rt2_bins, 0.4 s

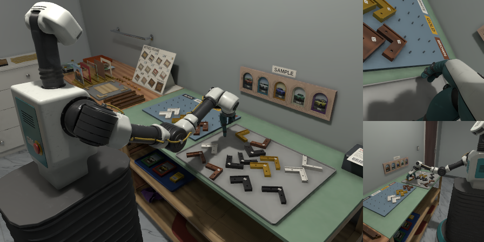R 703 -167 62, 3 1 -100, 80 60 3, 84, tips 15 -3 124, 24 96 125, 6 96 125, -10 40 66, -22 40 59. Base. Camera -292 -822 754, 64 60 -47, 66 -75 -6

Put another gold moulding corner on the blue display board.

0 106 53 128 128 128 128 33 128 128 128 128 128 128 128 128 128 128 128 128 128 128 128 128 128 128
